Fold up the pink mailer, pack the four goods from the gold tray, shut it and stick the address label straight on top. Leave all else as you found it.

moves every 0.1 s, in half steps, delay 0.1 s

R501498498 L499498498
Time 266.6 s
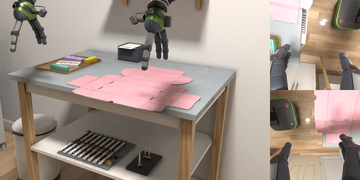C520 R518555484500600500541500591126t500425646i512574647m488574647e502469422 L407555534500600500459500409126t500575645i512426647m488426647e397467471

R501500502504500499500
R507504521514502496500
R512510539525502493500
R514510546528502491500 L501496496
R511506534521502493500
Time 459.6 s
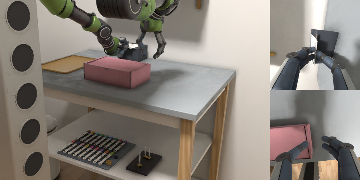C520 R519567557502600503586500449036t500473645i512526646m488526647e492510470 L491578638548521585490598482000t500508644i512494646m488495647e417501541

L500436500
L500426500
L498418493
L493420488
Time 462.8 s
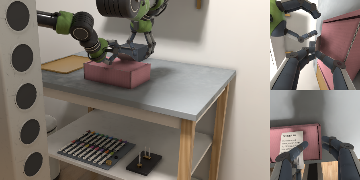C520 R508569564502600503586500449036t500473645i512526646m488526647e491510473 L484568558549527583486596477000t500507644i512494646m488496646e377511508

R428512546 L495526490467500520500
R439526537 L498520493467500520500
R453538524 L499514496468500518500
R472542511 L499508496477500514500
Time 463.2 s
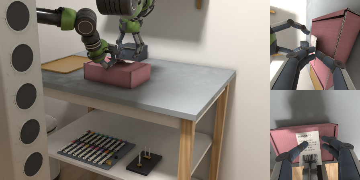C520 R497571571502600502586499449036t500473645i512526646m488526647e490509477 L483573556545546576476589461000t500507644i512494646m488496646e380511508

R486538504 L499504498
R494528500
R499520498
R499518498
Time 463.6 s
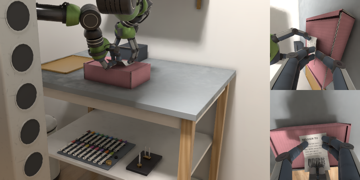C520 R494577573502600503586500449036t500473645i512526646m488526646e490509479 L483575556542556571471583452000t500507644i512494646m488495647e382511508

hold
Rt500499501
Rm500500501
Rt500503500i500497500m500498500
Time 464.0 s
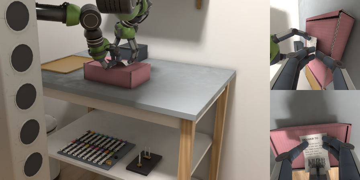C520 R493577573502600503586500449036t500474645i512527646m488527646e490508480 L483575556542556571471583452000t500508644i512494646m488495647e382511508

Rt500506498i500495499m500495499
Rt500505499 L500498500t500496499i500503499m500505498
Rm500496500 L500496500t500501500i500501500m500501500
L500494500t500502500i500498500m500498500
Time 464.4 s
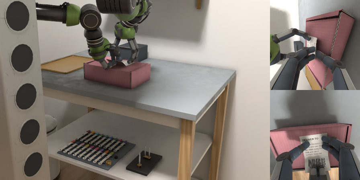C520 R493577574502600503586500449031t500477644i512525645m488525645e490508480 L483575556542556571471583452000t500508645i512494646m488495647e382511508

L500492500t500503500i500497500m500497500
Rt500500501i500498501 L499492498t500503500i500495500m500496500
Rt500499501i500500501m500498501 L495494494t500506500i500494500m500491500
Rt500498501i500501501m500499501 L494498492t500507501i500495501
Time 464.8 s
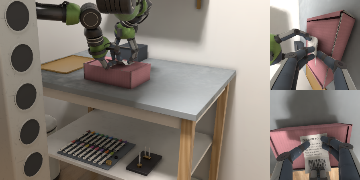C520 R493577574502600503586500449029t500478644i512523645m488525645e490508480 L483574556542556571471583452003t500512645i512490646m488492647e382511508

Rt500497501 L493500490t500507501i500496501
Ri500502501m500500501 L491500487t500505500
L490500485
Rt500496501 L489498482i500499500
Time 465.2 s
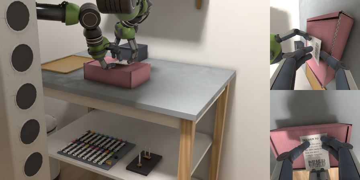C520 R493577574502600503586500449029t500478644i512523645m488525645e490508480 L483574555542555572471583453017t500520646i512486647m488485647e381511508

L487498482
Ri500503501 L487498480t500500499
L487498480t500499499
L489500482
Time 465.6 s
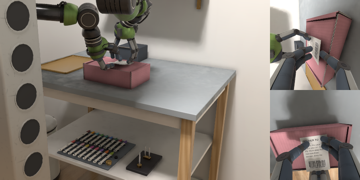C520 R493577574502600503586500449029t500477644i512523645m488524645e490509479 L482574553542555572471583453018t500520646i512485647m488485647e380511508

Lt500498499
hold
Lt500498499
Lt500497500
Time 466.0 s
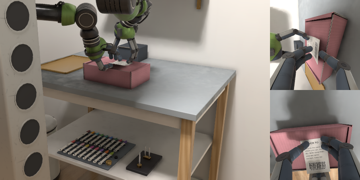C520 R493577574502600504586500449030t500476644i512523645m488523645e490508480 L481574551542556571471583452016t500518645i512485647m488485647e379511508

hold
hold
hold
L502500501
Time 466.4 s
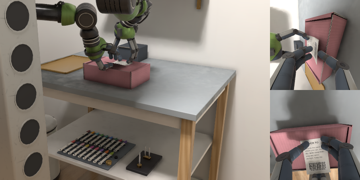C520 R493577574502600504586500449030t500476644i512523645m488523645e490508480 L481574551542556571471583452014t500516645i512485647m488485647e379511508

L503500503
hold
hold
hold
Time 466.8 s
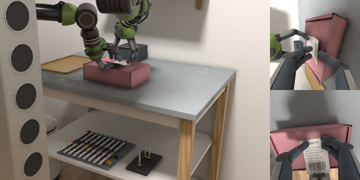C520 R493577574502600504586500449030t500476644i512523645m488523645e490508480 L481574552542556571471583452013t500516645i512485647m488485647e379511508

hold
L502500501500496500500
L505500504500492500500
L507500504500488500500
L507500506500488500500
hold
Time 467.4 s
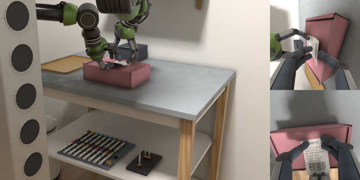C520 R493577574502600504586500449030t500476644i512523645m488523645e490508480 L481574552540556573473583451013t500516645i512485647m488485647e381511508

hold
L502500501500498500500
hold
hold
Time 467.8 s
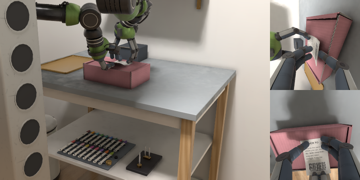C520 R493577574502600504586500449030t500476644i512523645m488523645e490508480 L482574553537556574474583450013t500516645i512485647m488485647e382511508

hold
L499500502t500496500i500505500m500505500
L499500504
Lt500496500i500505500m500505500
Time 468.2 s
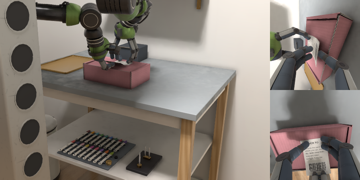C520 R493577574502600504586500449030t500476644i512523645m488523645e490508480 L482574553537556574475583450010t500514645i512487647m488487647e382511508

Lt500496500i500505500m500506500
Lt500496500i500505500m500505500
Lt500496500i500505500m500505500
Lt500496501
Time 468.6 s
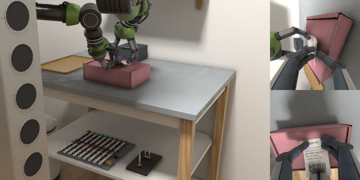C520 R493577574502600504586500449030t500476644i512523645m488523645e490508480 L482574553537556574475583450000t500509645i512493647m488493647e382511508

Lt500498499i500502499m500502499
R502508492 Lt500495497i500504497m500505497
R502498492 Lt500493495i500507496m500507496
R500486492
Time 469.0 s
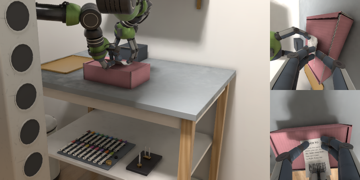C520 R493577574502600504586500449030t500476644i512523645m488523645e490508480 L482574553537556574475583450000t500509645i512494647m488494647e382511508

R500474494m500503501 Lt500492497
R499470496 L501498498t500493497i500506498
Rt500499501 L502498501500504500500
L503500505
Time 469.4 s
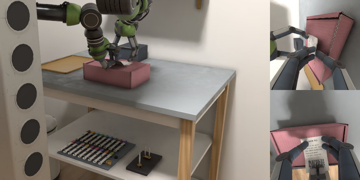C520 R493574573502600503586500449034t500474645i512525646m488525646e490509478 L482574554537556574474583450000t500508645i512494646m488494646e382512508

L503500505500504500500
hold
hold
hold
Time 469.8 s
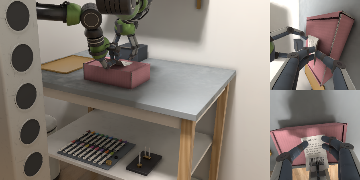C520 R493573573502600503586500449035t500473646i512525646m488526646e490509478 L483574554538556573473583451000t500508644i512494646m488495646e382511508

R493504496 L497498497t500496498i500504498m500504498
R486508492500498500500 L495498494500498500500t500499500i500501500m500501500
R482512491 L495498494t500501500i500499500m500499500
R480514490 L495498494501498498500t500502500i500497500m500497500
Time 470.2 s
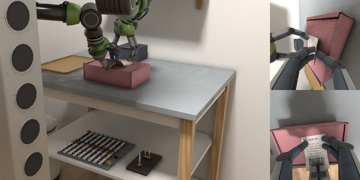C520 R492574573502600503586500449035t500473646i512525646m488526646e489509478 L482574554538556573474583451000t500508645i512494647m488494646e382511508

R486518492 L497498495501498498500t500504500i500496500m500496500
R492522493 L497498497t500506500i500492500m500493500
R497520497 Lt500508500m500493500
R499516498 Lt500507500
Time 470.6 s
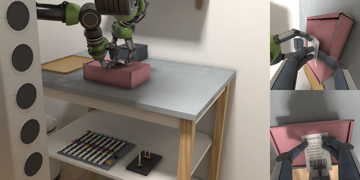C520 R490577572502600503586500449035t500473646i512525646m488526646e489509477 L482573554538556574475583450007t500513645i512489646m488489646e382511508

R499514498t500499500 Lt500506500
Rm500500501 L499500498
Lt500502500
Lt500500501
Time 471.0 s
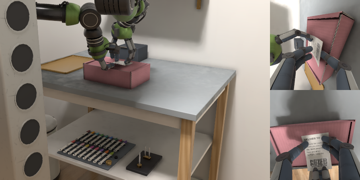C520 R490577572502600503586500450035t500474645i512525646m488526646e489509477 L482573554538555574475583451018t500521645i512485646m488486646e382511508

Rt500498501i500501501 Lt500499500
Lt500498500
Rm500499502 Lt500497500
Rt500497501
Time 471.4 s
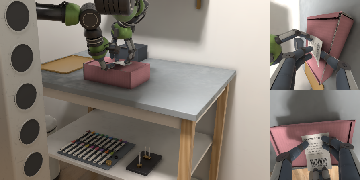C520 R490577572502600503586500450035t500474645i512525646m488526646e489509478 L482573553538555574475583451018t500520646i512485647m488486646e382511508

L499498498t500497500
Ri500502501 L497496495
L496496493
L495496490
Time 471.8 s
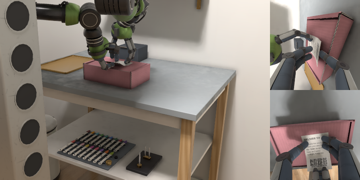C520 R490577572502600503586500450035t500473645i512525647m488526646e489509478 L482573553538556574475583451015t500518646i512485647m488486646e382511508

Rt500497501 L493496488t500499499
L490496485
Ri500503500 L489496482
R499516496502500501500 L487498480
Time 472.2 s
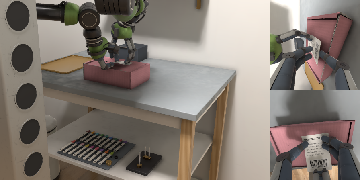C520 R490577572502600502586500450035t500473645i512526647m488525647e489509478 L481573552538555574475583451016t500518646i512485647m488486646e381511508

Rt500497501m500501501 L486498477t500498498
L486498477
Ri500501501 L487498480
Rm500502501 L490498483t500499499
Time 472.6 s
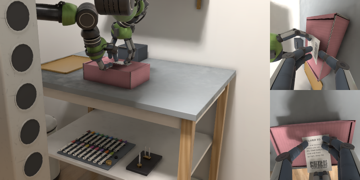C520 R490577572502600503586500450036t500473645i512527646m488525647e489509477 L480573550538555574475583451014t500517645i512485647m488485646e379511508

Ri500500501
Rm500503501 Lt500500501
hold
Rm500504501
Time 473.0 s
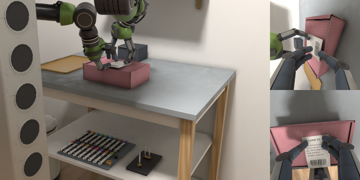C520 R490577572502600503586500450036t500473646i512527647m488524646e489509477 L479573548538555574475583451014t500516645i512485647m488485646e378511508

L499500502498500501500
L494502505490500505500
Ri500499500m500505501 L491504510480502511500
L486506511471502514500
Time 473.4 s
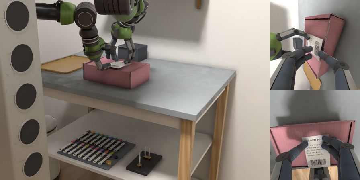C520 R490577572502600504586500450036t500473646i512527647m488524646e489509477 L478573549537558573474582448014t500516645i512485647m488485646e378511508

L486508513468502518500
L484508512466502517500
Rm500506502 L486508513468502518500
Ri500498501 L490510512471502514500
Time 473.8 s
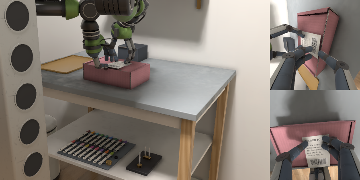C520 R490577572501600504586501450036t500473646i512527646m488525646e489509477 L476575550532573561466569436014t500516645i512485647m488485646e381511507

L499512510478502512500
Rm500507502 L502512509485500508500
L504508507
L504502507
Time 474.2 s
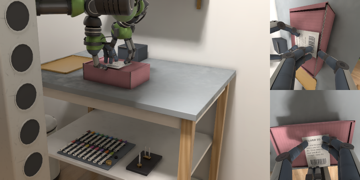C520 R490577572502600503586500450036t500473646i512527647m488525647e489509477 L475577551528581551461558428014t500516645i512485647m488485646e385512508

L503498505
Rm500507501 L503494505
Rt500498500i500498500m500508501 L503492505
L503488505507500496500
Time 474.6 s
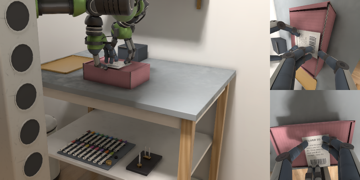C520 R490577572502600503586500450036t500473646i512527647m488526647e489509477 L476576552527582551461557428014t500516645i512485647m488485646e387512508

Ri500497500 L501486502517500490500
L500484500527500485500
Rm500506502 L499484498532500482500
L499486498525500486500
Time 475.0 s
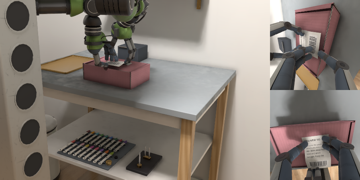C520 R490577572502600503586500450037t500472645i512527646m488527646e489509477 L476574553531575558464566434014t500516645i512485647m488485646e384512508

L501492498515500492500
Ri500497501
Rt500499501
hold
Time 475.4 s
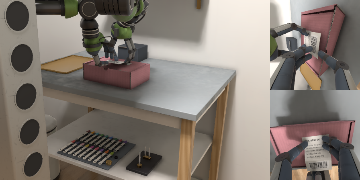C520 R490577572502600503586500450037t500472645i512526647m488527646e489509477 L476572553534568564468573440014t500516645i512485647m488485646e380511507

Rm500505502
L498498499507500496500
L497494497522500490500
Ri500497500 L495492496534500483500
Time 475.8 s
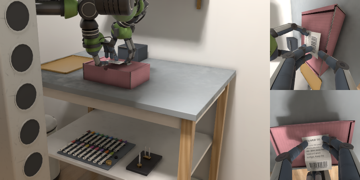C520 R490577572502600503586500450037t500472646i512526647m488527647e489509477 L476572553535567566469574441014t500516645i512485647m488485646e380511507

L497494495542500479500
L497496495543502475500
L499498496545502475500
Rt500500501 L497498495545502475500
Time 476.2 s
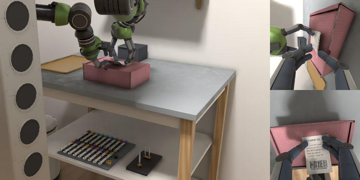C520 R490577572502600503586500450037t500472646i512526647m488527647e489509477 L476571552541547578478588459014t500516645i512485647m488485646e374511507

Rm500504502 L499498496545500475500
Rm500504501 L501500496537502480500
Rm500503501 L506502500523502486500
R501516496t500499500 L510504503508502494500
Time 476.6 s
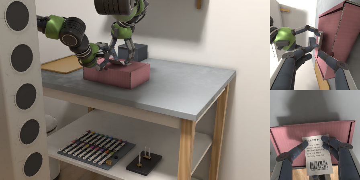C520 R490577572502600503586500450036t500473646i512525647m488528647e489509477 L476570552546522586489597481014t500516645i512485647m488485646e372510509

Rm500502501 L513502506496500501500
Ri500499499 L512502508491500504500
Rm500502501 L509500505493500504500
hold
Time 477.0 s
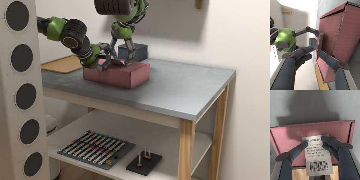C520 R490577572502600503586500450036t500473645i512524646m488527647e489509477 L478570553546523586490597480014t500516645i512485647m488485646e373510509

Ri500502500m500501501 L502500501
hold
hold
L504502499485500508500
Rm500500502 L509504498473500515500
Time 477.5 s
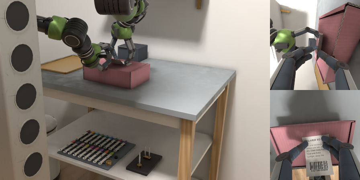C520 R490577572502600503586500450036t500473645i512525646m488528646e489509477 L478570553546524585489597479014t500516645i512485647m488485646e373511509

L515504498460500522500
L515506498460500522500
Rm500500501 L513504498468500516500
Rm500499501
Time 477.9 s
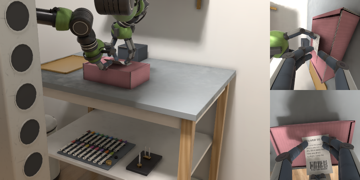C520 R490577572502600503586500450036t500473645i512525646m488527647e489509477 L480572553542545579479590461014t500516645i512485647m488485646e376511508

L502500499493500504500
hold
hold
hold
L501502502t500495500i500505500m500504500
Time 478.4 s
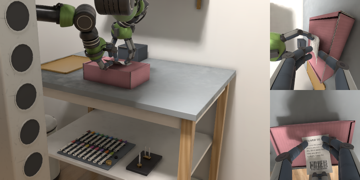C520 R490577572502600503586500450037t500472645i512525646m488527647e489509477 L480572552541550576476587456014t500516645i512485647m488485646e378511508

hold
Rm500498501 Lt500495500i500505500
Lt500495500i500505500m500504500
Lt500495500i500505500m500504500
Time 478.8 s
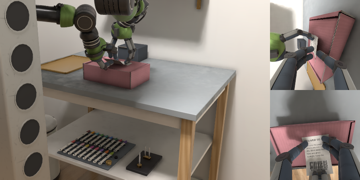C520 R490577572502600503586500450037t500472645i512525646m488527647e489509477 L481572553541550576476587456005t500512646i512490647m488489646e378511508

Lt500495500i500505500m500504500
Lm500504500
Rt500501500 Lt500499499i500502499m500502500
Lt500496498i500504498m500502499
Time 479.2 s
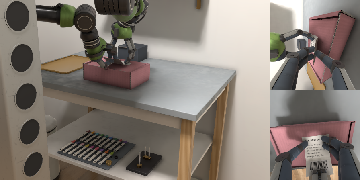C520 R490577572502600503586500450037t500472645i512525646m488527647e489509477 L481572553541550576477587456000t500508646i512492648m488492647e378511508

Rm500497501 Lt500492496i500506497m500504498
Lt500491496i500507497m500504498
hold
Lm500504498
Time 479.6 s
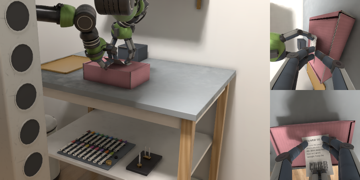C520 R490577572502600503586500450037t500472645i512525646m488527647e489509478 L481572553541550576477587456000t500507645i512493647m488493646e378511508

hold
R501510496t500508500i500493500m500491500
R501500496t500512500i500489500m500487500
R499490496t500512500 Lt500493497
R499482498t500510496i500493498m500490497 Lm500505498
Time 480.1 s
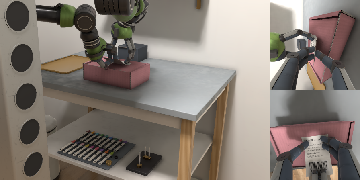C520 R490577572502600503586500450027t500477646i512521646m488523647e489509477 L481572553541550576477587456000t500507645i512493647m488493646e378511508

R509476490506500508500t500520491i500484495m500484494
R527478472512500524500t500523488i500481492m500482492
R542486456518500539500t500496503i500502502m500502502
R538492463517500534500
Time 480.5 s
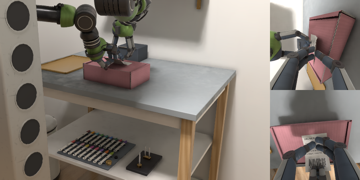C520 R491574571498600505586504450000t500497639i512505642m488506642e489510475 L481572553541550576477587456000t500507645i512493647m488493646e378511508

R523496478
hold
Rt500498501
hold
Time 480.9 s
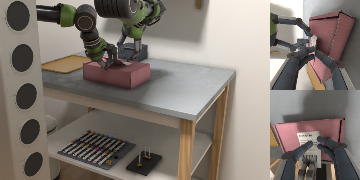C520 R496573566483598512584521451010t500486645i512513646m488513646e490510471 L481572553541550576476587456000t500507645i512493647m488493646e378511508

hold
R507498490504500507500
R521496477509500519500
R538496463517500534500
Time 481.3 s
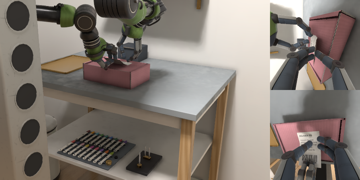C520 R496573566482598513584521451011t500485645i512514646m488513646e490510470 L481572553541550576476587456000t500507645i512493647m488493646e378511508

R547496453521500543500
R543502460520500537500
R526512474
R512518489
